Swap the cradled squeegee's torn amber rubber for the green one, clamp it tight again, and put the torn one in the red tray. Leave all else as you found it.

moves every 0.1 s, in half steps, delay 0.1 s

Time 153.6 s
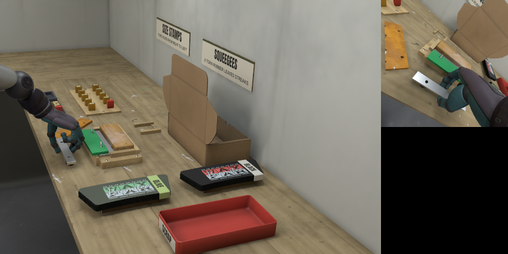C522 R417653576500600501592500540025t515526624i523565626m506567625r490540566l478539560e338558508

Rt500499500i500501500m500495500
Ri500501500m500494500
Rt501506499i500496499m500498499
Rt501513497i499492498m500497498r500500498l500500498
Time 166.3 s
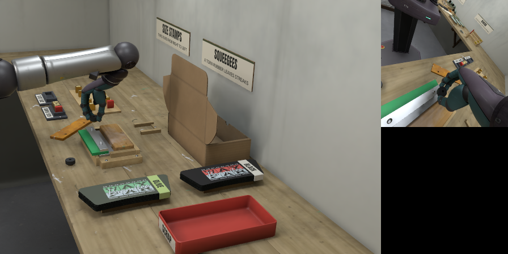C522 R435637601500600500416500554019t515529624i524564626m507563625r490543556l478542551e385591545

Re500494502
R498500498
hold
hold
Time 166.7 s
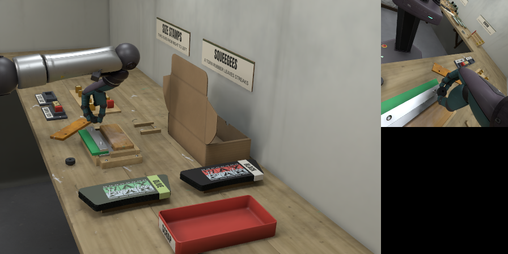C522 R435638602500600500415500552019t515529624i524564626m507563625r490543556l478542551e385590545

hold
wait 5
R493502496
R489504493
R484508490
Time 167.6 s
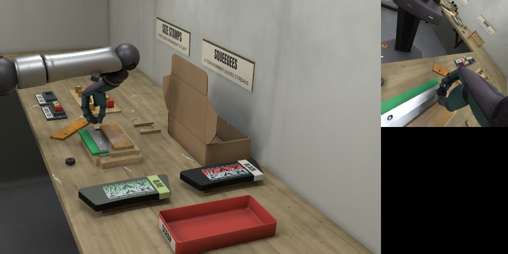C522 R435638601500600500415500552019t515529624i524564626m507563625r490543556l478542551e385590545

R482510490
R486510491t502514496i498491497
R491510494
R497510497
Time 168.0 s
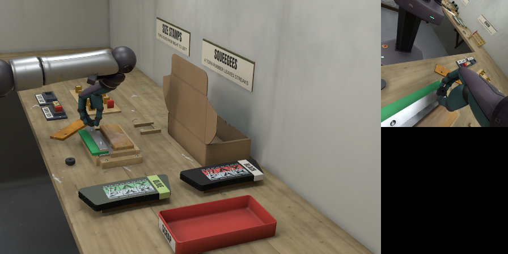C522 R433640599500600500415500552019t515529624i524564626m507563625r490543556l478542551e384591542

R498512500
R498512500
R498510500
R498506500
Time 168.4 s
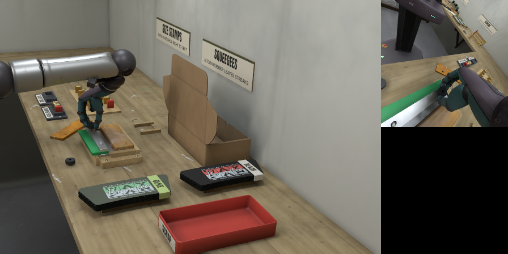C522 R433642599500600500415500552019t515529624i524564626m507563625r490543556l478542551e384591541

hold
hold
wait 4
R498500500500520500500
R498500500500544502500
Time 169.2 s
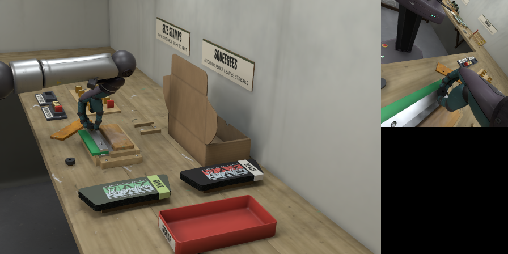C522 R433643599500600500415500552019t515529624i524563625m507563625r490543556l478542551e384592541

R498500500500580500500
R498500500500612500500e443488399
R498500498500634500500
R498500498502644500500
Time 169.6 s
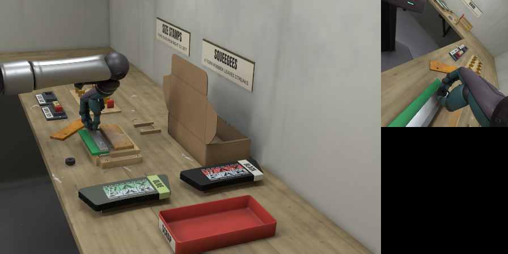C522 R433643599500600499440501580019t515528624i524563625m507562625r490543556l478542551e379590531

R498500498502646498500e405426411
R498500500502646498500
R496500499502638498500
R496502499502628498500
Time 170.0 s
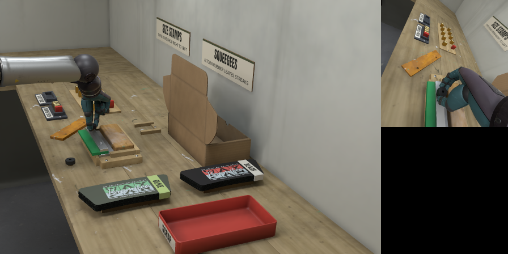C522 R433643599499600498517502598019t515528624i524563625m507562625r490543556l478542551e365579516

R496502499500614498500e446314601
R496502499500600498500
R496502499500590498500
R496502499500584498500t504515496i499493498m499495498
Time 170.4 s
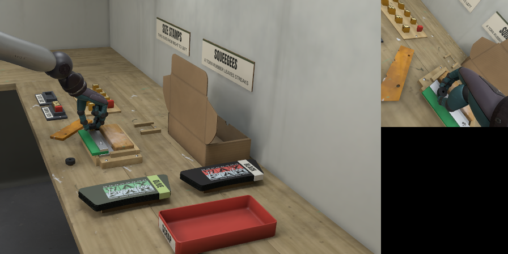C522 R433643599499600499576502565019t514528624i524563625m507562625r490543556l478542551e355550528

R496500499500582498500e465402697
R496500499500582498500e469434682
R496500499500582498500
R496498499498590500500
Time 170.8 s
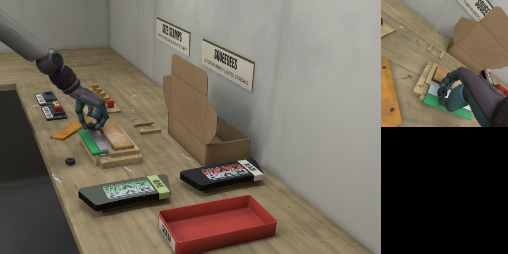C522 R433643599499600500597501523019t514529624i524563625m506563625r490543556l478542551e349532559

R498500500498610500500
R498500500496628499500
R498500502496640499500
R498500502496644499500
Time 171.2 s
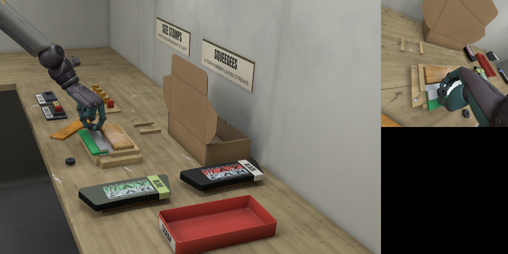C522 R432643599499600501594501466019t515529624i524564625m506563625r490543556l478542551e348529579

R498500502496646499500e566558568
R496500501498648502500
R495500503498648502500
R495500503500646502500
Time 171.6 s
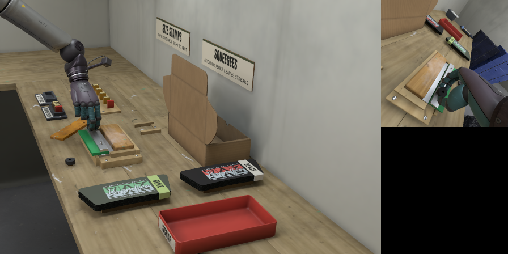C522 R433643599501600501538500407019t515528624i524563625m506562625r490543556l478542551e357537591

R495500503499646504500
R497500503499628504500e570584508
R497500503499586504500
hold
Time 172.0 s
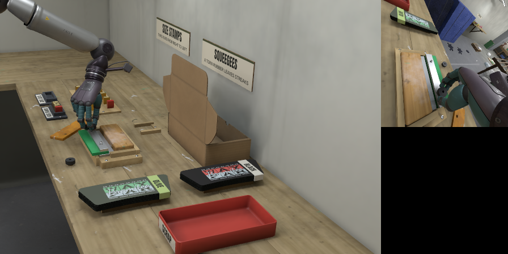C522 R433643599501600500458500409019t514528624i524563625m506562625r490543556l478542551e368550596

hold
hold
hold
hold
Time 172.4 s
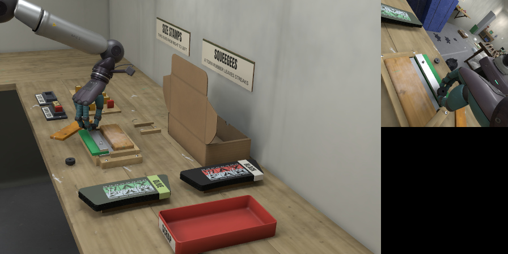C522 R432643599500600499442500419019t515529624i524564625m506563625r490543556l478542551e371554596

hold
Rt502508498i499495498m500497499
R498500500500490500500t500501500i500499500m500499500
R498500500502448500500t500498500i500501500m500502500
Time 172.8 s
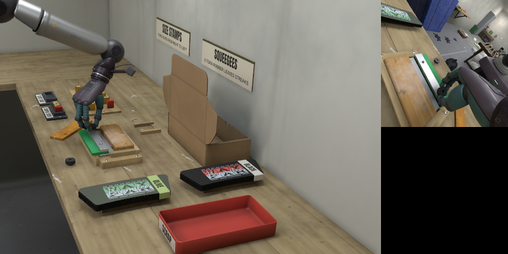C522 R432643599500600499442499419019t516529624i524564625m506563625r490543556l478542551e372554596

R498500498502404500500t500496500i500503500m500504500
R498500498500370500500i500503500m500504500
R498498498500356500500e428418475
R498498500500350500500i500502500m500502500r500499501l500500501
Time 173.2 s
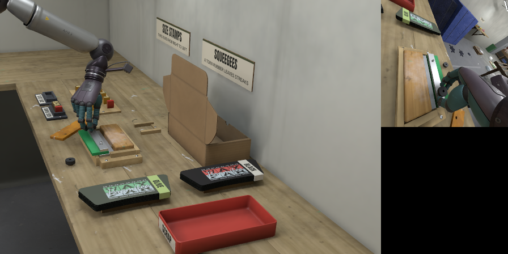C522 R433643599500600500481500402027t516525624i524567626m506567625r490543556l478542551e365547596

R496496499500348500500r500498504l500498504
R496498501500348500500t499500500r500499503l500499503
R496498501500350500500r500499506l501498505e438446429
R494498501500354500500l501500503
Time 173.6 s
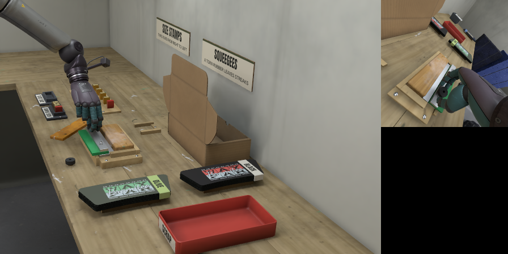C522 R433643599499600500562500422029t516525624i524569626m506568625r490542559l478540554e353534589

R494498499502358498500m501500500l500500503
R494498499502376498500i499499500r500500502l500500502
R497498497502396498500r500500502
R499498496502412498500
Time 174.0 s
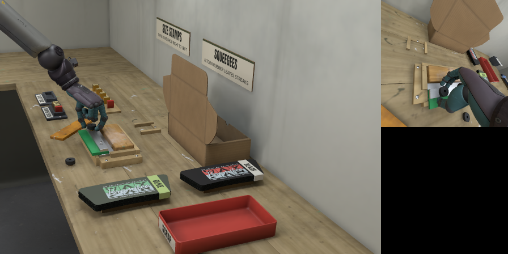C522 R432644600498600499600502491029t515525624i524569626m506569625r490541564l478540558e347529575

R501498496502418498500r500499501l501500501
R500496498502418498500r500499501e533590290
R500494498502412498500
R503488497503408497500l500499501
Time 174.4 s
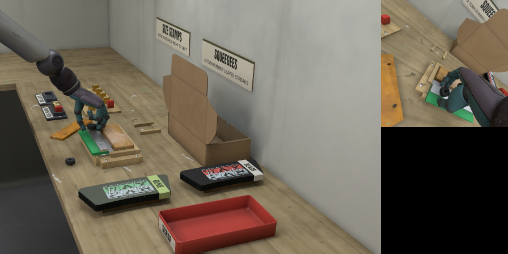C522 R432645600498600498592503540029t515525624i523568626m507569625r490540565l479540559e352536549

R503488495505400497500
R503490497504390499500
R501494496504376499500
R500496498502364500500
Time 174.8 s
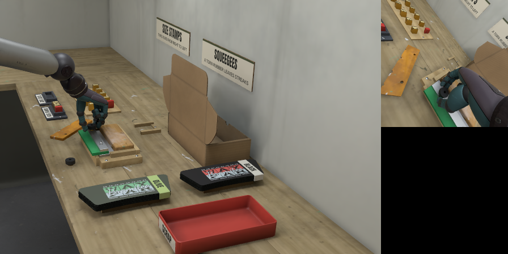C522 R432644600499600499557502582029t515525624i523568626m507569625r490540566l479539560e358564519

R498498500502354500500e588634538
R495500503502350500500
R495500503502348500500
R495500503502348500500e590540629
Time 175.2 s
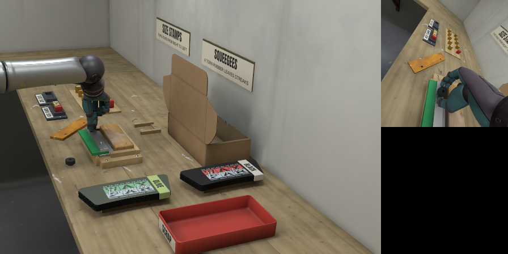C522 R433643599500600499481501598029t515525624i523568626m507569625r490540566l479539560e371588520

R497498503500364502500
R497498503500410502500
R497498503498454502500
hold
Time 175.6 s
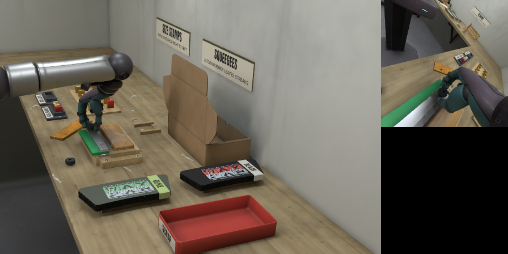C522 R432643599500600501419499558029t515525624i523568626m507569625r490540566l479539560e383593538

hold
hold
hold
hold
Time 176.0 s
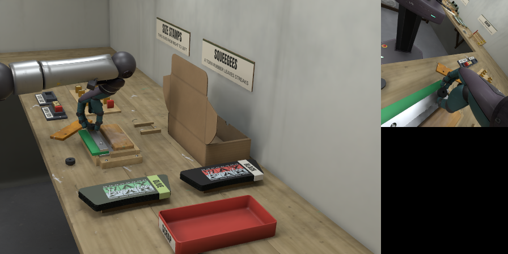C522 R432643599500600500415500552029t515525624i523568626m507569625r490540566l479539560e384593541

R500496500500502500500t500505500i500494500m500495500
R500494498498506500500
R500494498498522500500t500502500i500494500m500495500
R498496500500544498500t500499500i500499500m500495500
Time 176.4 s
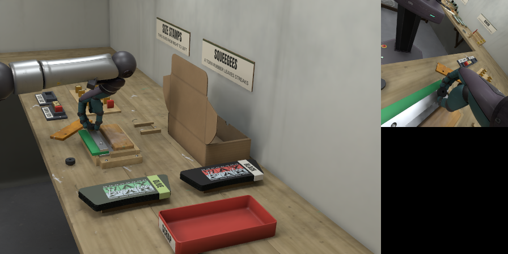C522 R433643599500600500416500554023t515527625i523564626m507564626r490540566l479539560e384592541

R498498500500580498500m500494500e462496424
R498498498500612498500t501505499i500496499m500498499
R498498498500634498500t502512497i500494498m499497497r500501498l500501498e422476384
R498498498502644498500t502517496i499492498m499495497r500500497l501500497
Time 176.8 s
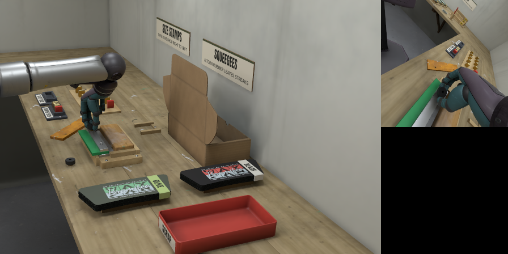C522 R433643599500600498449502586022t514526624i524563626m507563626r490540566l479539560e379591531

R498498500502646498500i498491497m499493497r500500497l501501497
R498496500502644498500r500500497l501501497e411388449
R496496499504636499500r500500497
R496498501503628497500t503514496r500500497l500500498
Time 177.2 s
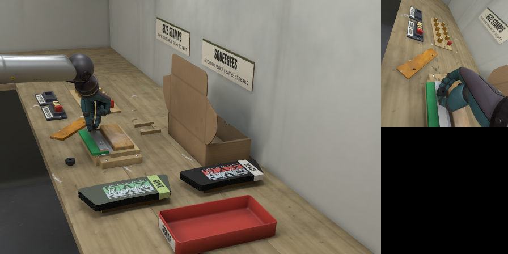C522 R433643599499600498528503596020t514528624i524563626m506562625r490540562l479540556e365579516

R496500501503616497500r500500497l500500498
R496500501503602497500
R496500501503592497500t504515496i499492498r500501497l500501498
R496498499500586498500e462366701
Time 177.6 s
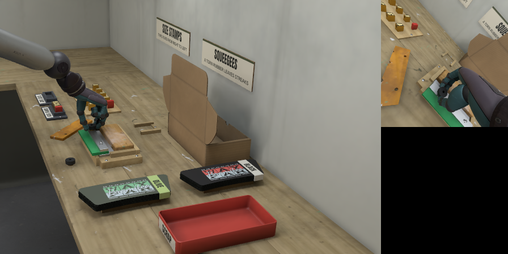C522 R433643599499600499581501559020t513528624i523562625m506562625r490540559l479540553e355550528

R496496499500582498500
R496496499500582498500r499501499l500501499
R498496500500580498500
R498496502500588498500e483480627
